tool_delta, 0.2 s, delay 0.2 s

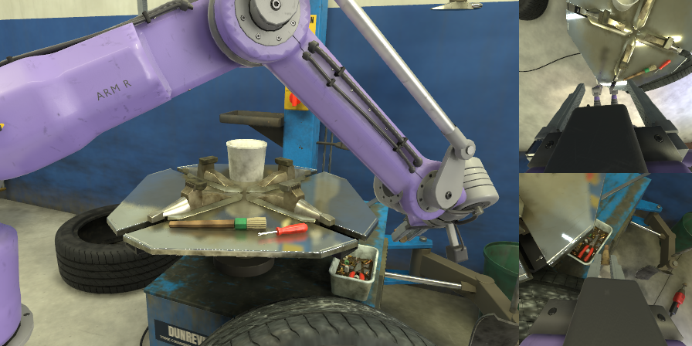R 308 335 691, -3 70 71, 100 -4 9, 16. L -218 -51 856, 0 100 0, 93 0 -37, 80. Camera 519, 1 28 96, 100 -2 0

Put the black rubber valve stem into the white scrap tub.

R475465551514514479484 L500500500
